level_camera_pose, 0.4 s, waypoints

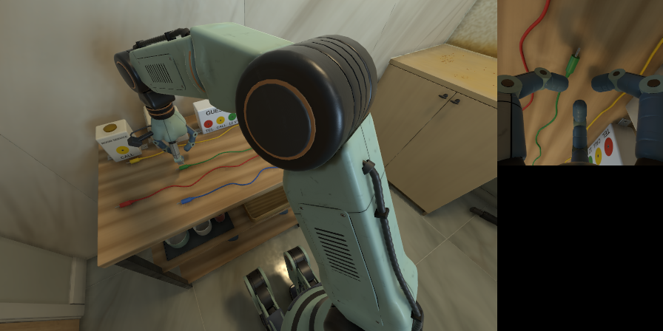R -209 410 374, 0 100 -1, -31 0 95, 30, tips 0 -23 133, 20 12 133, -20 11 133. Base. Camera 460, 0 78 63, 100 0 0
R448603343500600499469500595030t500500500i500500500m500500500 B500500500

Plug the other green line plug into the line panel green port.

R450613341500600499471500596031t500500499
